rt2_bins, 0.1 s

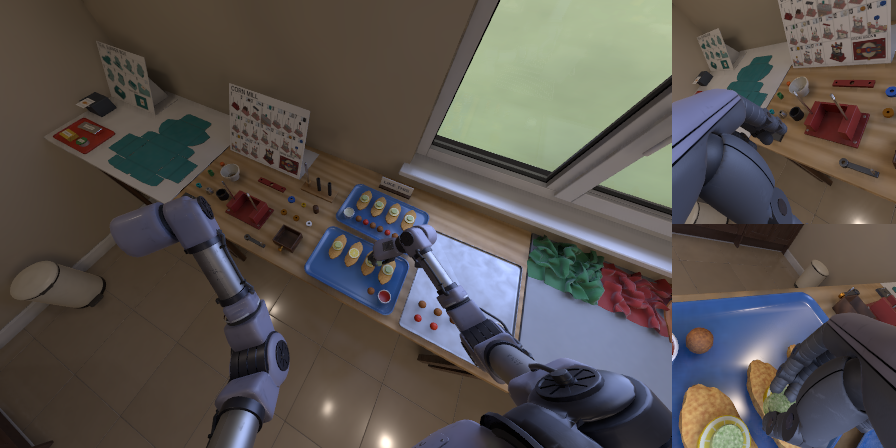R 411 -307 69, -1 0 -100, 39 92 0, 17, tips 15 30 125, 22 62 126, 5 63 126, -12 41 61, -27 38 55. L 608 166 390, 0 0 -100, -100 0 0, 96, tips 15 12 123, 26 -105 124, 5 -106 125, -16 -106 122, -40 -102 103. Base. Camera 219 -28 913, 44 -20 -88, -42 -91 0

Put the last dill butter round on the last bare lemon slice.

0 143 139 127 128 128 128 249 128 128 128 128 128 128 128 128 128 128 128 128 128 128 128 128 128 128 128 128 128 0 128 128 128 128 128 128 128 128 128 128 128 128 128 128 128 128 128 128
